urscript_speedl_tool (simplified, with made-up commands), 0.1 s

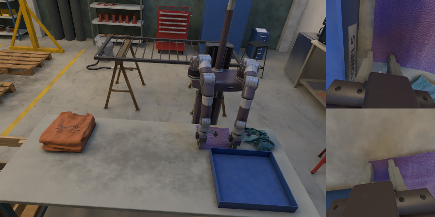R 320 1118 1114, 0 100 0, 2 0 100, 33. L 548 1118 1097, 0 100 0, 3 0 100, 33. Base. Camera 1952, 3 58 81, 100 -5 0

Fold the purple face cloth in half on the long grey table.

right: speedl(in_tool([0.000, -0.012, 0.002, 0.00, 0.00, 0.00]), a=5)
right: rq_move(181)
left: speedl(in_tool([-0.003, -0.011, 0.002, 0.00, 0.00, 0.00]), a=5)
left: rq_move(182)
set_base([0.000, 0.000, 0.00])
